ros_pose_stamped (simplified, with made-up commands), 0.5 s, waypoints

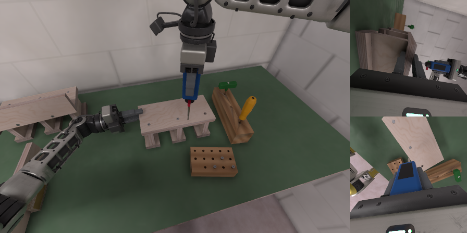R 437 -38 284, 0 0 -100, 99 -14 0, 42. L 488 136 107, 31 -95 0, 0 0 100, 18. Base. Head 0 50. Camera 117 1 535, 64 0 -77, 1 -100 0
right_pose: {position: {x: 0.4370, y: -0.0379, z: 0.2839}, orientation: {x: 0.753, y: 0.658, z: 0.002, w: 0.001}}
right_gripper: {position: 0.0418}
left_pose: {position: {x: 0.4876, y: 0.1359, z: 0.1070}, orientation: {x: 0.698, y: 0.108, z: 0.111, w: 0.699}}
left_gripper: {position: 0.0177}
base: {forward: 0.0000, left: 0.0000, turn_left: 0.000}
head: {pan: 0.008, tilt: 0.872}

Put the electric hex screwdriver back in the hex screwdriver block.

right_pose: {position: {x: 0.3621, y: -0.1360, z: 0.2582}, orientation: {x: 0.681, y: 0.732, z: -0.002, w: 0.001}}
right_gripper: {position: 0.0316}
left_pose: {position: {x: 0.4865, y: 0.1367, z: 0.1022}, orientation: {x: 0.700, y: 0.108, z: 0.109, w: 0.698}}
left_gripper: {position: 0.0004}
base: {forward: -0.0001, left: 0.0000, turn_left: 0.000}
head: {pan: 0.010, tilt: 0.872}
